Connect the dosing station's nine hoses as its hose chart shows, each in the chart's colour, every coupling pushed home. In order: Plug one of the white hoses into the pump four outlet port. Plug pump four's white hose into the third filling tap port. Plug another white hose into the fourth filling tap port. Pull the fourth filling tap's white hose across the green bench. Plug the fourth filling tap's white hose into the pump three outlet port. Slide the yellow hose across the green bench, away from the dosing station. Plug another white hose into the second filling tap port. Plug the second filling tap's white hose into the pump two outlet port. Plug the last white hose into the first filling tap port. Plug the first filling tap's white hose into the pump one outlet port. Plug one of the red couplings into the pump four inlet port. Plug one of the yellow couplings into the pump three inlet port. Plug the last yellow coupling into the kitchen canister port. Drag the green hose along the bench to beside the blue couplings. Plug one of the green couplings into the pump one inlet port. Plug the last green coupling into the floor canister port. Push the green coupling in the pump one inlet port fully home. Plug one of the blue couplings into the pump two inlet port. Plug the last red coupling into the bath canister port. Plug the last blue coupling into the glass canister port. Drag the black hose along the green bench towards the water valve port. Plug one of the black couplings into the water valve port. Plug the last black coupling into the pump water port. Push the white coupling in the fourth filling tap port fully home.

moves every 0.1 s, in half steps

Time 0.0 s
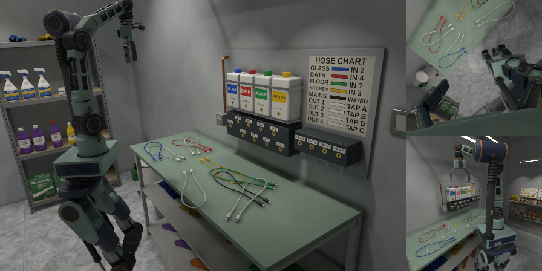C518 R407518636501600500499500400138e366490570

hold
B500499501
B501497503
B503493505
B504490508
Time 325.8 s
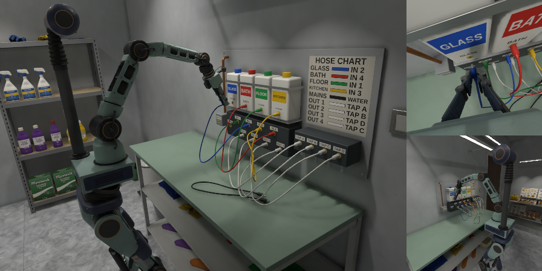C518 R529581640542587525552500414015e429504572

R510498507
R519494513500500498500
R519498513
R516498509500500498500
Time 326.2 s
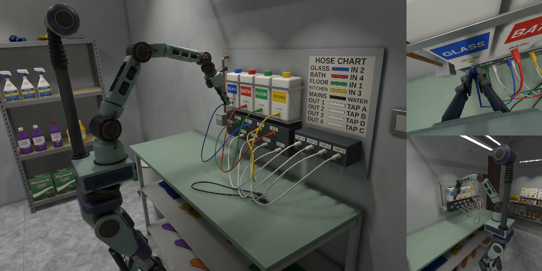C518 R531580641542587525552500414015e431506574

R514498507
R514500509
R517500511
R521500513
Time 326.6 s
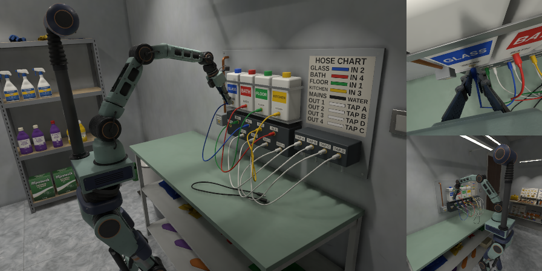C518 R534580643542587525552499414015e434509576

R521500513
R521500513
R521500513506500492500
R519502513507500490500
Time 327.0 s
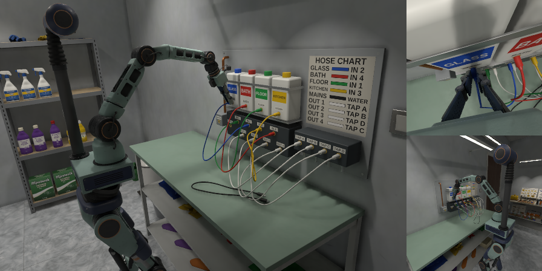C518 R536581644542587524552499414015e435510577

R514500509507500490500
R516500509506500492500
R517498511502500494500
R514498509500500498500
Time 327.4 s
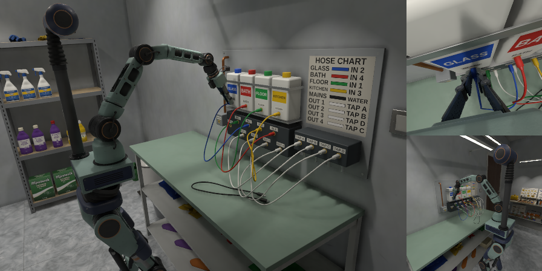C518 R536581644545586526552499414015e434509576

R506496504500500500500
R496496496500500502500
R492496496
hold
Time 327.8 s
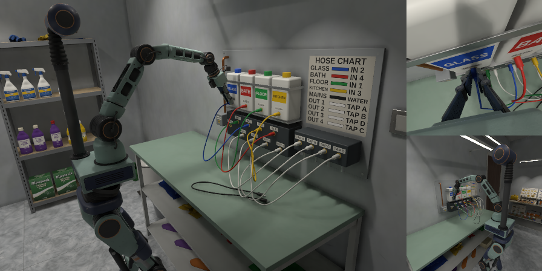C518 R536581644543587525551499414015e434509576

hold
hold
R494498496500498500510
R494498496500498500508
R494496496
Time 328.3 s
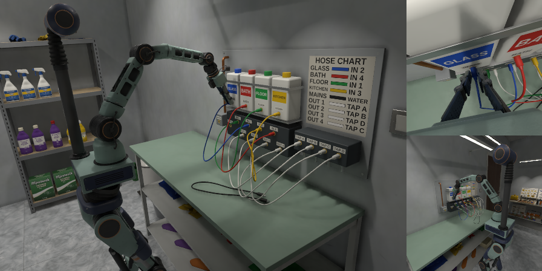C518 R535580644543586526552499415023e434508575

hold
R498498498500500502505
R483486487
R468474470
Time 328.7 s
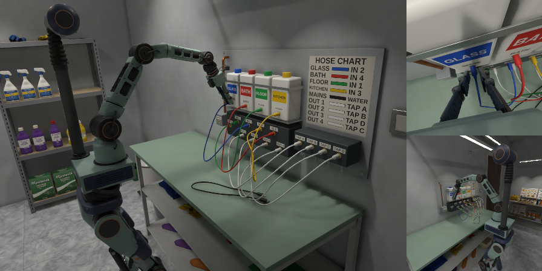C518 R534579642543587526552500415028e432507574

R455490450500498502500
R451518434498494504500
R454542430496490506500
R457554432496488508500
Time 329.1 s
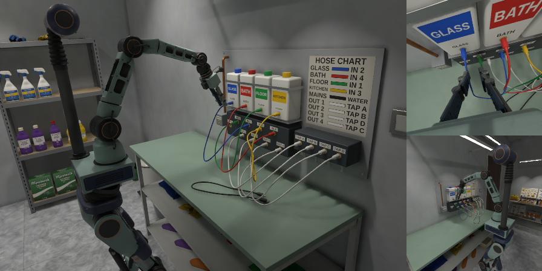C518 R523582630540588527556500417028e424499564

R459562434494488508500
R459564436494490506500
R459564438494490506500
R459564440494490506500
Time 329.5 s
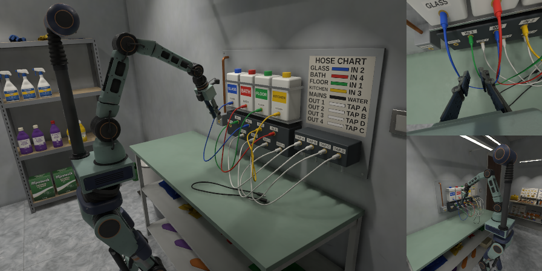C518 R514596615534590527563500422028e421496557

R459566438494488506500
R457568438494488506500
R457566440494490506500
R455566442494490506500
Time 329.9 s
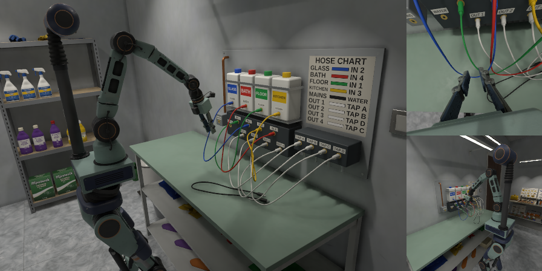C518 R506609604528592526568500427028e420495553

R455566442494490506500
R455566440494488506500
R455566442494488506500
R453568442494490506500
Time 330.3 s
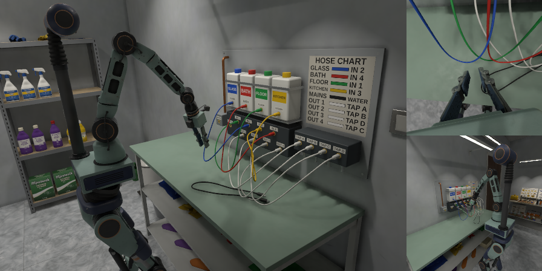C518 R494625589521595525575500434028e423496549

R453568444494490504500
R455568446494490504500
R457566450494490504500
R462562454494490504500
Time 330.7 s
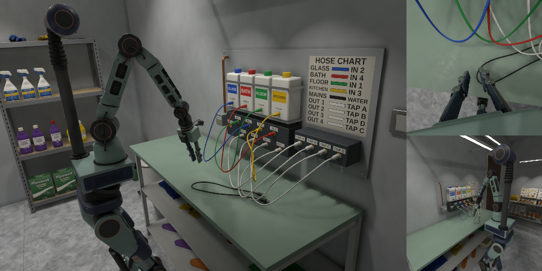C518 R484640578517596522580500440028e430498545

R468556464494492504500
R475550471496494504500
R483544481498496502500
R489534489
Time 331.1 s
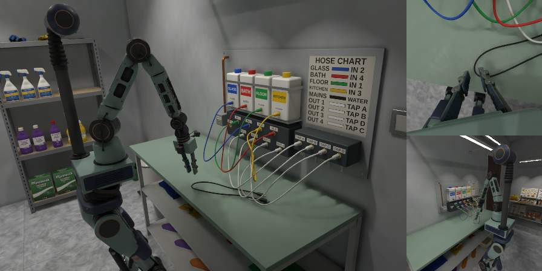C518 R479651571513597521583501444028e439503540

R496520496
hold
hold
hold
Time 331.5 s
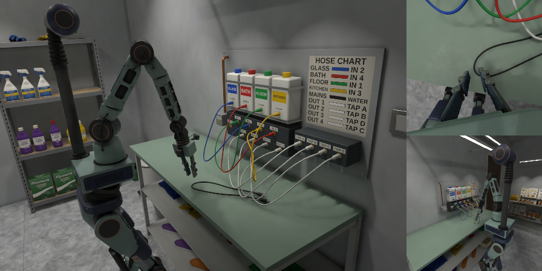C518 R478654571513597521583501444028e441504539

hold
R504520506498508500500
R506540510498514498500
R504546510500512498500
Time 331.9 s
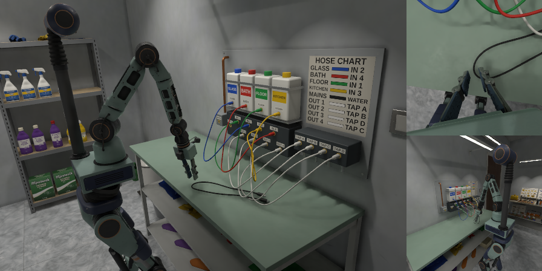C518 R479658572515597519580500440028e446507541

R502542506500508500500
R502536504
R500528502
R500514500
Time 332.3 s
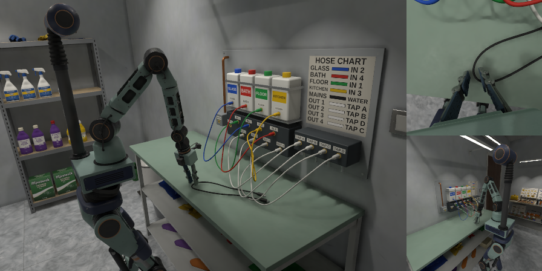C518 R479667573515597518578500437028e454514541

hold
hold
R500500498500500500472
hold
hold
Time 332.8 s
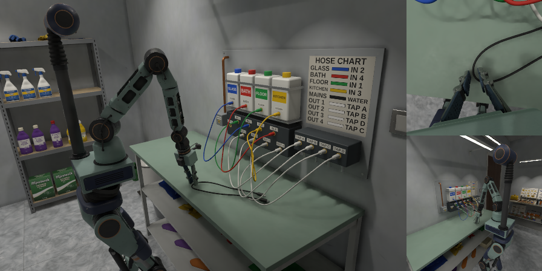C518 R479667572515597518578500437018e454515540

hold
hold
hold
hold
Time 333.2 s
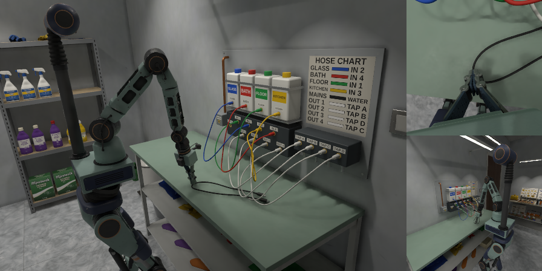C518 R479667572515597518578500437000e454515540

hold
R500500500500500500521
hold
hold
hold
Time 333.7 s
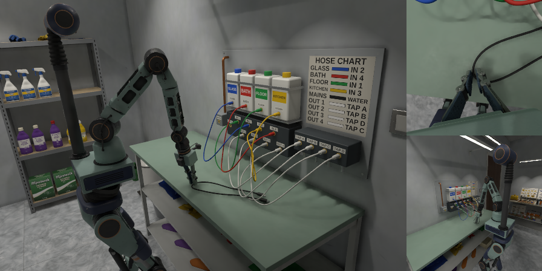C518 R479667572515597518578500437013e454515540

hold
hold
R500502500
R500508500
R500510500500500500479
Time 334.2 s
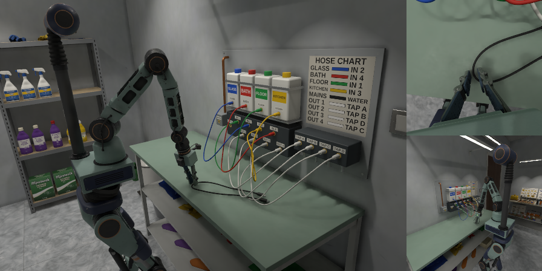C518 R479668572515597518578500437021e455515540

R500506500
hold
R498504502
hold
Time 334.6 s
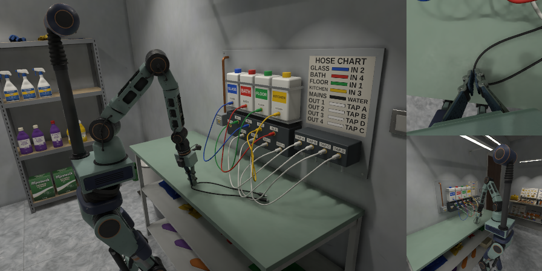C518 R479668572515597518578499437005e455516540

hold
hold
hold
hold
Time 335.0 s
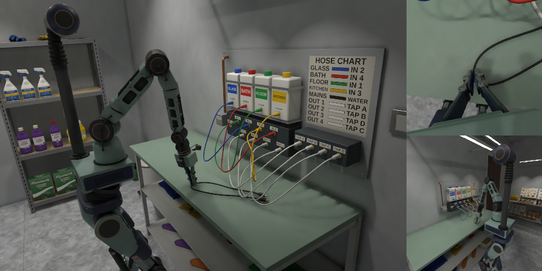C518 R479668572515597518578499437005e455516540

R486498509
R473496519500502500500
R463492526500504500500
R458490534500504500500e489492517
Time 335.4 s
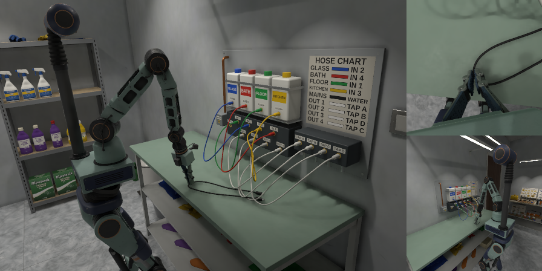C518 R474667576516597518577500436005e454515542

R452492544500506500500e489492529
R451492555500510502500
R451492565500512502500
R453494568500512500500
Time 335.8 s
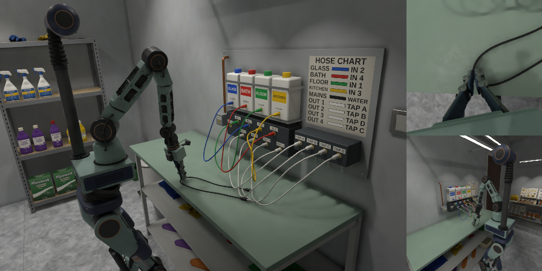C518 R464665588517597517572500431005e451513552

R455496568500514500500
R455498570502518502500e479502563
R457498570502518500500e479504561
R459500570500518500500e473506563
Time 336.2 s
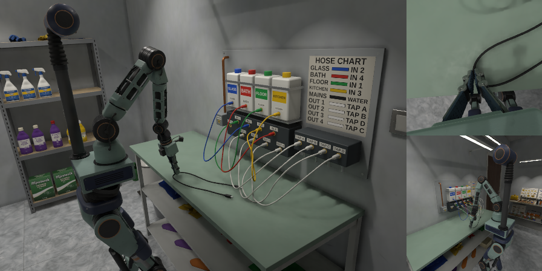C518 R455665603519597515563500422005e446513567

R462500574500518500500e467506566
R466500576500518500500e467508560
R470498578500520500500e471510554
R470498578502520502500
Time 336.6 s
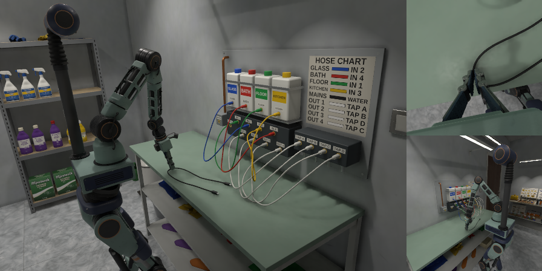C518 R447665620521597512551499414005e439515581

R472500578502518502500
R474500577500518500500
R472502578500516500500
R474504573502514500500
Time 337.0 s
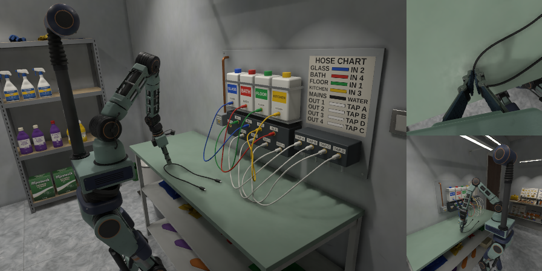C518 R441665637522597509539499408005e436520590

R479504569502512500500
R483504561500510500500
R483504553500508500500
R486506547502508500500
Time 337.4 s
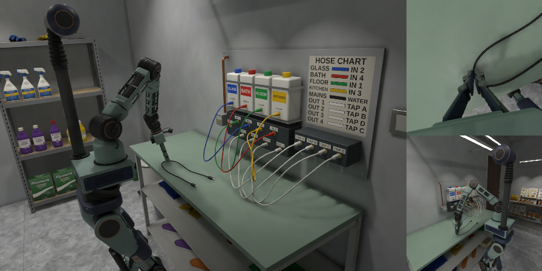C518 R437666650523597507531499405005e436526597

R490504537502506500500
R491504528502504500500
R497502516
hold
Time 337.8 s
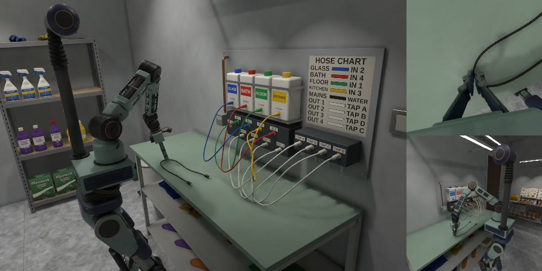C518 R435667657523597507527500404005e435530601

hold
hold
hold
R500500500498500500528
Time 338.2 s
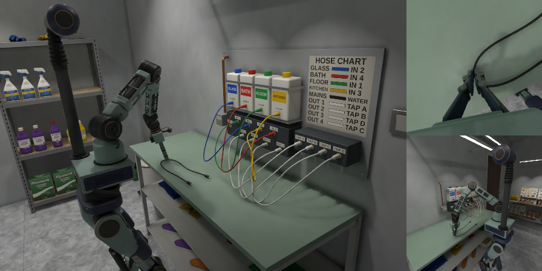C518 R435667657523597507528500404005e435530601

hold
hold
hold
hold
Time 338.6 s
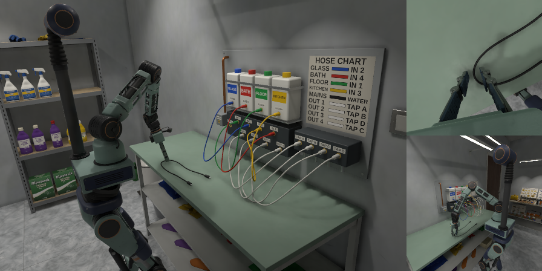C518 R435667657523597506528500404033e435530601

hold
R500496500500500500490
R506472494
R515448485500502500500
R525438475502510498500
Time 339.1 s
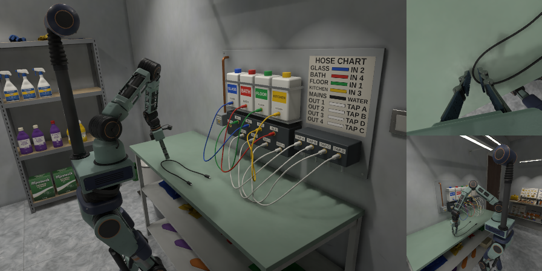C518 R436663656523597506527500404023e436526597

R532440466502518496483
R544440456500524494500
R555438445500530492500
R561444437499534490500
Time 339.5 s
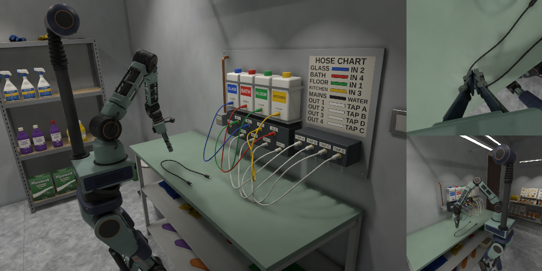C518 R444649647528596504513500401002e434515586

R565452433499534490500
R567462431498532492500
R570468426498532492500
R572476426498534490500
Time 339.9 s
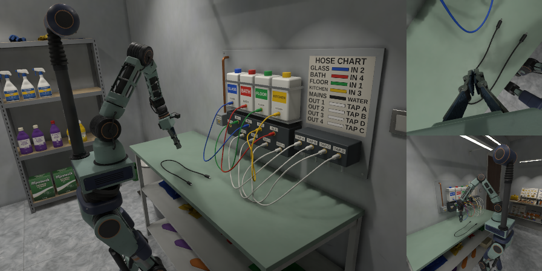C518 R459639632534594496488500401003e431507575

R570486426496534490500
R572496426496532492500
R572506424496532492500
R570516424496532490500e516510501
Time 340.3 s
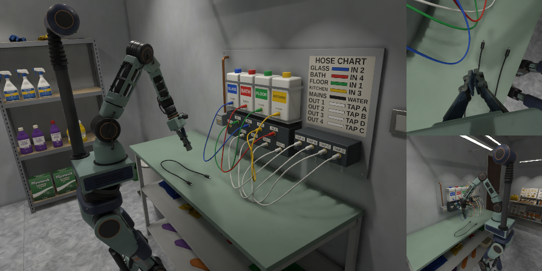C518 R476637613537591484460500408003e433506570

R569526430496532490500e523518511
R563536437496530492500
R555546441494530492500
R542550454496526494500
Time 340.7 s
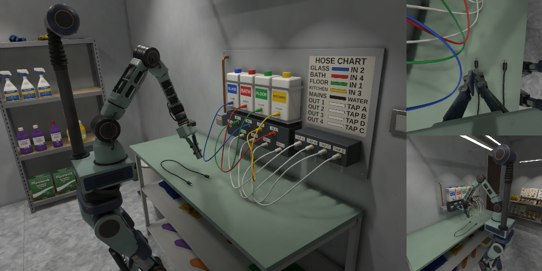C518 R490645598537588471440500420003e440512573

R530550468496520494500
R519544479498512496500
R509538490500504498520
R504520496
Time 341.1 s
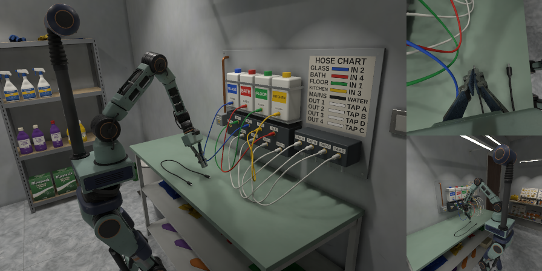C518 R495655593536587466432500427003e446519577

R500506500
R498500500500500500500
hold
hold
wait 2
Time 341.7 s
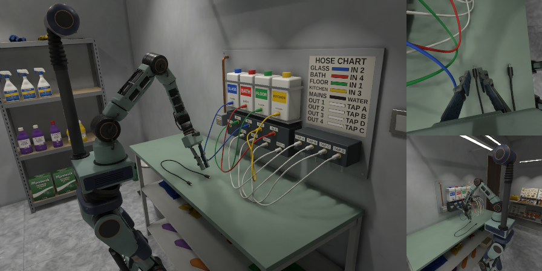C518 R495655593536587466432500427023e447519578

R506516500500506500500
R512532497500512500500
R510540496500510500500
R504536496500506498500
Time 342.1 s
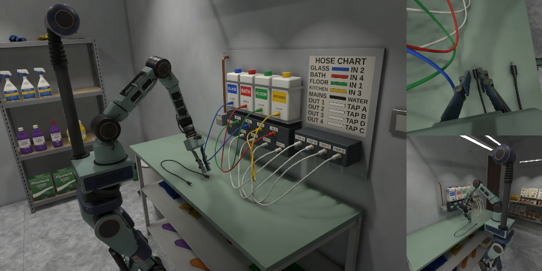C518 R497661593534587464428500431023e450524580

R500528500
R500522502500500500500
R500514500
hold
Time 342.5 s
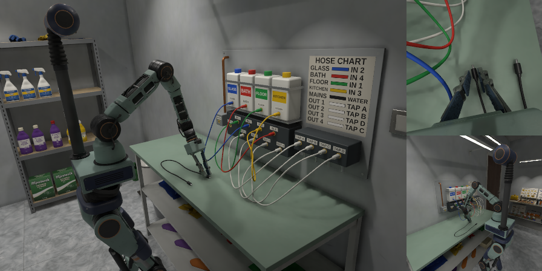C518 R497666593534586463427500432023e452528582

hold
R500500500500500500492
hold
hold
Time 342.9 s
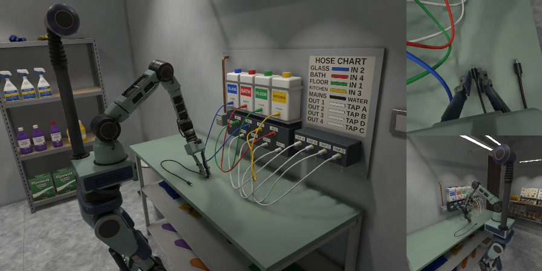C518 R497666593534586463427500432016e452528583

hold
R500502498
R500512500
R500522500
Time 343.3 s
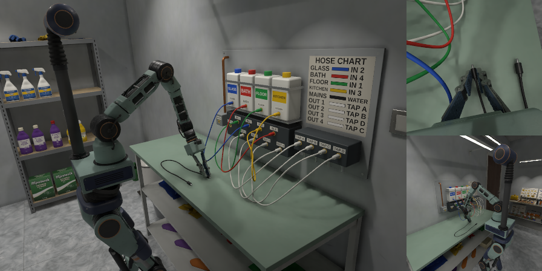C518 R497667593534586463427500432016e452529583

R500520498
R500514498500500500492
R500514498500500502492
R500514498500500502492
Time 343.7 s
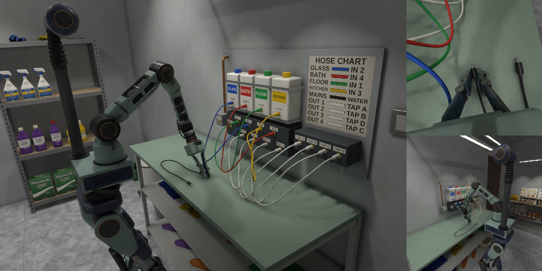C518 R497667593534586463427500432015e452529583

hold
hold
hold
R496486500
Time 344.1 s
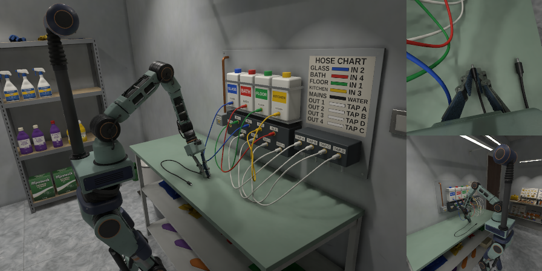C518 R496667593534586463427500432015e452529583

R490458506502498502500
R475432519502492500500
R458426532500488502500
R446430545500484502500
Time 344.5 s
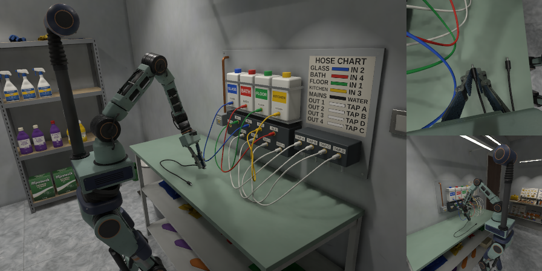C518 R490653598536587467432500427015e446519579

R445434553500482502500
R449434559500478502500
R455434562500476502500
R463434566500474502500
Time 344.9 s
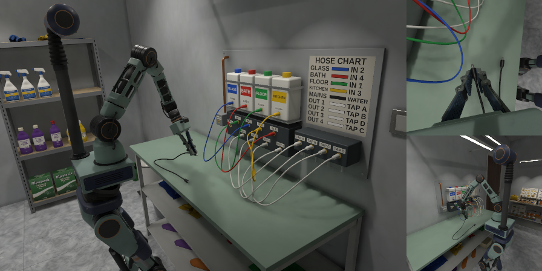C518 R479639611540588474445500416015e436510576

R470434572500470500500
R476436575500466500500
R480438573500466500500
R487444569500466500500
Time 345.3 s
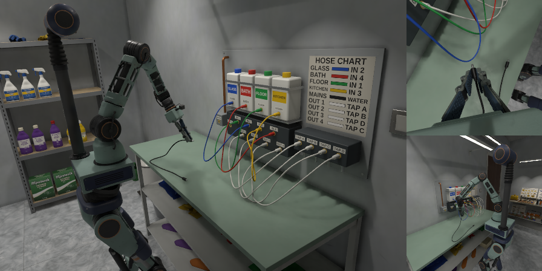C518 R474625627546588485468500405015e429505574

R493450566500464500500
R501458560500464500500
R509464554502464500500
R519468551502464500500
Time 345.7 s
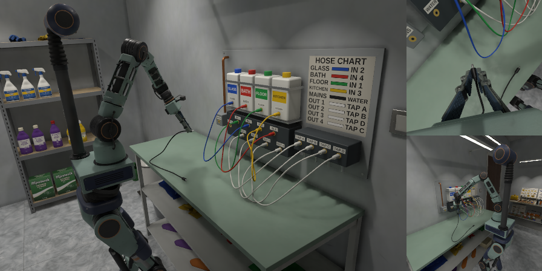C518 R475616640548588497495500400015e427503572

R526472547500466500500
R534478548500466500500
R540480548502464500500
R547482552502464500500
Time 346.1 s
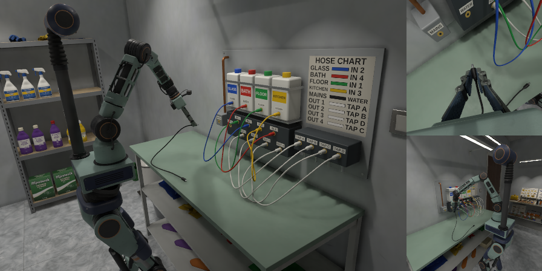C518 R483611651547588510522500402015e431505570

R555482553502464500500e530516498
R561484557502464500500
R569484559502466500500
R571492557502474498500
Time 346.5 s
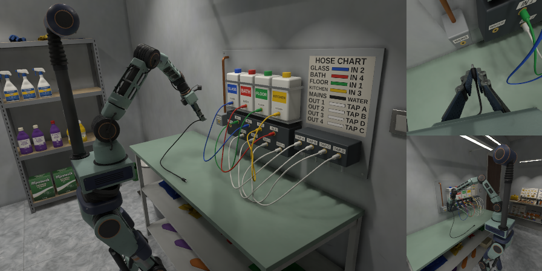C518 R497607663542588521546500411015e440510571

R571502553502482498500
R558522539502490498500
R541536526
R527540519
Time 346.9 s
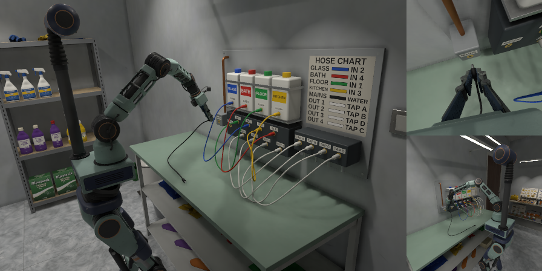C518 R508613671541588525551500414015e450521575

R517534511500500500500
R508520506
hold
R498500500
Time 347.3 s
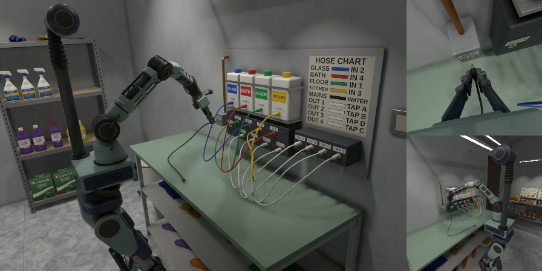C518 R510616672541588525551500414015e452524578

hold
hold
R508500506500500498500
R517502513
